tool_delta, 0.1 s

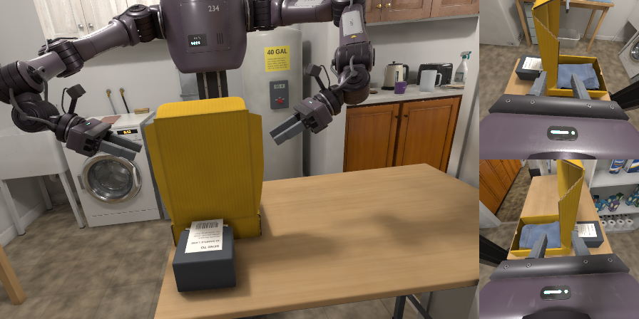R -265 179 593, 87 49 9, 11 0 -99, 48. L 76 181 626, -87 48 -6, -7 0 100, 48. Base. Camera 436, -3 35 94, 100 8 0

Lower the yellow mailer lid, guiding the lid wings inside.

R502504500501501500500 L502496500500500500500 B500500500
